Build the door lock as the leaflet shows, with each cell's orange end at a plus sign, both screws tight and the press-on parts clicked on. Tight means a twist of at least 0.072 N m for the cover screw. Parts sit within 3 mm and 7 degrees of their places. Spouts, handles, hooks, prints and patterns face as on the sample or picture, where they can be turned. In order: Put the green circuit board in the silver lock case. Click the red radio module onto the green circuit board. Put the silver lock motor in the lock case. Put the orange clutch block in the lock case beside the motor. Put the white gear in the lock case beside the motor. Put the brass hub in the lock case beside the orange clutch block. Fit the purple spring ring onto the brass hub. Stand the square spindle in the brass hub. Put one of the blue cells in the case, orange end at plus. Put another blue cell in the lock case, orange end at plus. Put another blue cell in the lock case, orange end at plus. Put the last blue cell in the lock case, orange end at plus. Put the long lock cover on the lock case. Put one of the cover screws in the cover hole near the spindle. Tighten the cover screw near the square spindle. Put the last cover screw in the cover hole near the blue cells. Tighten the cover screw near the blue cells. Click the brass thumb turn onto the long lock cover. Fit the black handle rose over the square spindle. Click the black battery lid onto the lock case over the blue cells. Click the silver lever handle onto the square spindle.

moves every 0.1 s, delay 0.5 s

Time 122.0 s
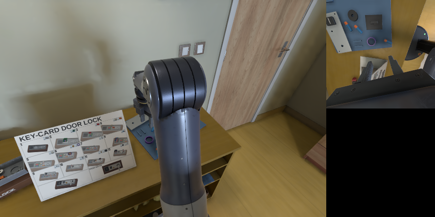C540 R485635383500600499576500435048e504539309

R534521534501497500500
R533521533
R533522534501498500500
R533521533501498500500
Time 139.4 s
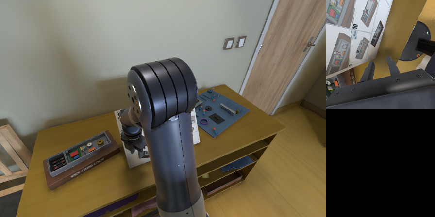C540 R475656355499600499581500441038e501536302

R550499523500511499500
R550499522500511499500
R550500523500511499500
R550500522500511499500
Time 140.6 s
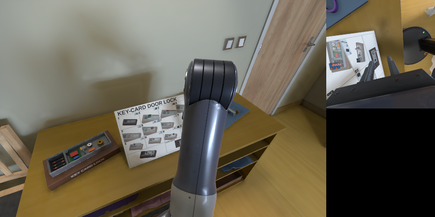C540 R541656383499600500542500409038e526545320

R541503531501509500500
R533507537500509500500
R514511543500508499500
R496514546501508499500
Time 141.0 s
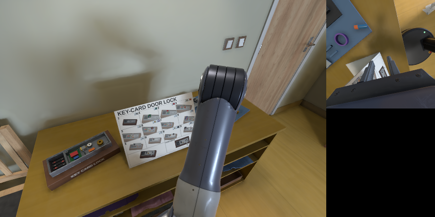C540 R563656392499600499528500404038e537553328

R481517546501507499500
R475519542501507500500
R477522534501506500500
R482524525501504500500
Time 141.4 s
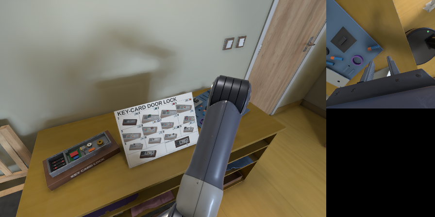C540 R579659406499600499515499401038e545568339

R490521512
R496516504500501500500
R500508500
hold
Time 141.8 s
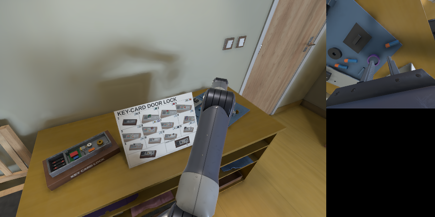C540 R573665423500600500505500400038e543582348

hold
hold
hold
R499499498
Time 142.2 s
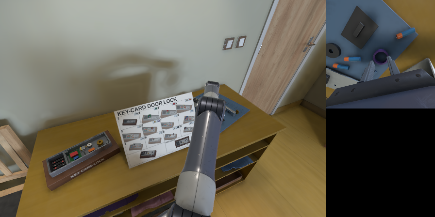C540 R568675431499600500501500400038e541593354

hold
hold
hold
R499499499501500500529
hold
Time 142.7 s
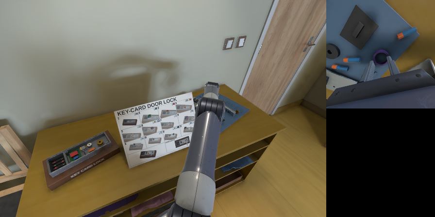C540 R569676431499600500501500400038e541593354

R500499499
hold
hold
hold
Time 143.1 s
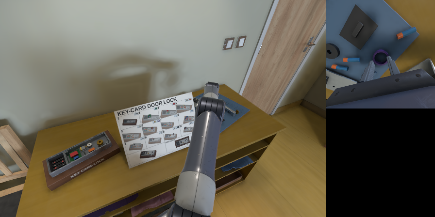C540 R568676430499600500501500400038e541593354

hold
hold
R500502499
R501505498500500499500
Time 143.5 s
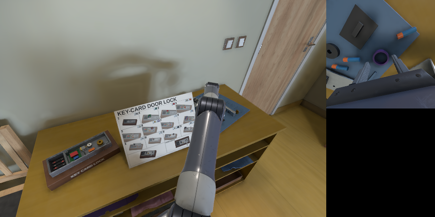C540 R568676430499600500501500400067e541592354

R501507498
R500507499
R500507499
R500506499
R500506499
R500506499
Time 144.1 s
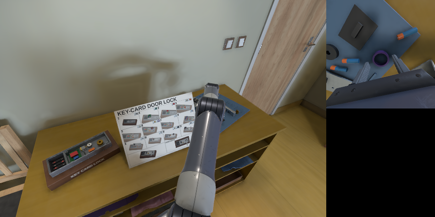C540 R569678430500600500501500400067e541593354

hold
hold
hold
R500499499500500500460
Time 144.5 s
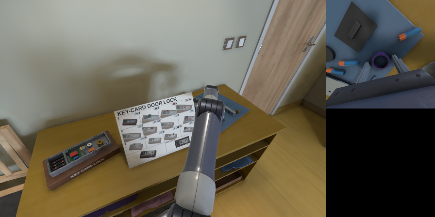C540 R569681430500600500501500400067e542595355

R500499499500500500460
R500499499500500500460
R500499499500500500460
R499499499500500500490
R499499499500500500490
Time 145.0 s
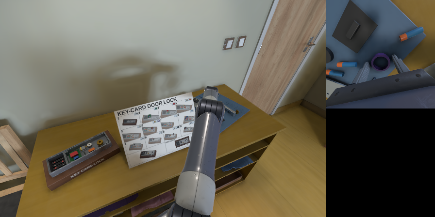C540 R569682430500600500501500400067e542595355

R500499499500500500490
R500499499
hold
hold
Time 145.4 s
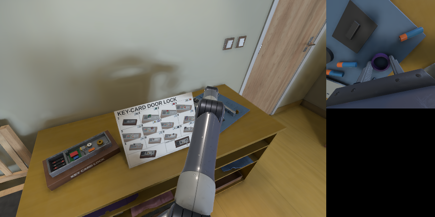C540 R569682430500600500501500400050e542595355

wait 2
R500493499
R500486499
R500475500
R502467501500499500500
R510461506500498500500
R518458510500498500500
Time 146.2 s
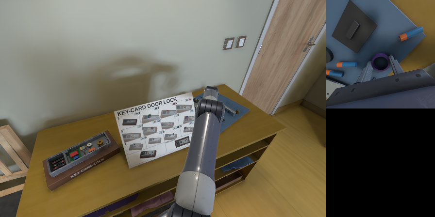C540 R569682430500600500501500400050e542595355

R518457496500497500500
R514458477500497500500
R508458464500497500500
R500464459500496500500
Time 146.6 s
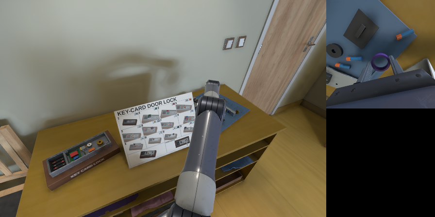C540 R571668432500600500502500400050e542592354

R489469457500496500500
R478474457499496500500
R466481461499496500500
R458488466499496500500
